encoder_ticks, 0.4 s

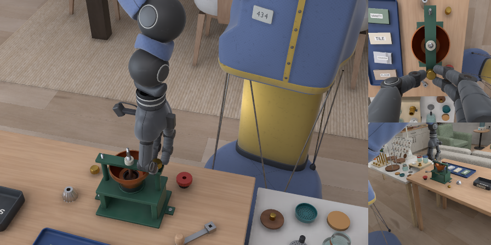R joints 130 26 -126 109 -63 28 -18, 731 -121 183, 0 0 -100, -100 -10 0, 14, tips 0 -18 176, 15 18 178, -15 18 177. Torso joints 525. Camera 1332 227 925, -68 -31 -67, -41 91 0
3523,2345,616,3283,1326,2366,1846,14,0,-18,176,15,18,178,-15,18,177,525

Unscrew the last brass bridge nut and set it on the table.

3558,2319,560,3290,1388,2385,1338,0,0,-9,172,15,10,175,-15,11,175,526
